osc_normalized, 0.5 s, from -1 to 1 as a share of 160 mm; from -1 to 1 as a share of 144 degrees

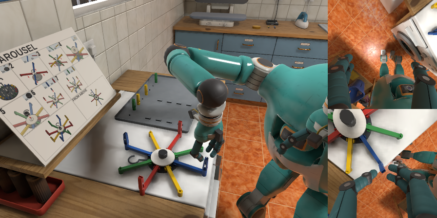R 433 -107 95, -12 -10 -99, -99 -7 12, 22, tips 0 -20 145, 12 21 147, -12 17 146. L 346 136 206, 0 0 -100, 0 -100 0, 126, tips 0 75 145, 12 -74 147, -12 -74 147. Base. Camera 807 272 589, -43 -73 -54, -86 51 -1

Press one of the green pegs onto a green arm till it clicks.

[0.049, -0.720, 0.105, 0.004, -0.011, -0.115, 0.65, 0.000, 0.000, 0.000, 0.000, 0.000, 0.000, 0.000, 0.000, 0.000, 0.000, 0.000, 0.000, 0.000, 0.000, 0.000, -1.00, 0.000, 0.000, 0.000, 0.000, 0.000, 0.000, 0.000, 0.000, 0.000, 0.000, 0.000, 0.000]
